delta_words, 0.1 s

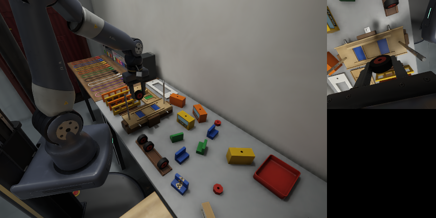R -129 419 653, 0 100 -1, -80 0 -60, 46. Base. Camera 594, -1 62 79, 100 2 0

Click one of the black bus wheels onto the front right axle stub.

R left 44 down 20 away 25 tipaway 0 close 10 B500500500
